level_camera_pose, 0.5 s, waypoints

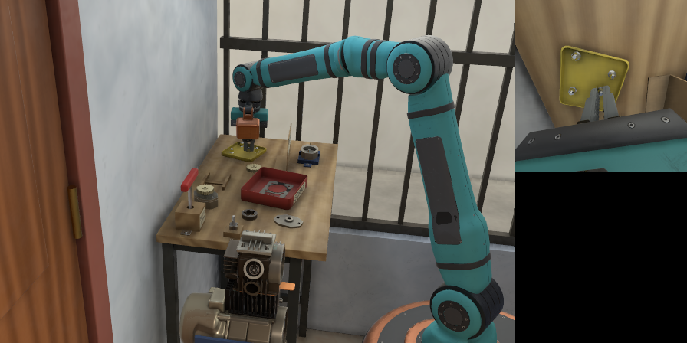R -10 682 1647, 0 100 0, 100 0 -4, 9. Base. Camera 712, 1 42 91, 100 -3 0
R497670662500600500600500496009 B500500500

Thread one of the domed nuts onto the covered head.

R497666662500600500600500496000
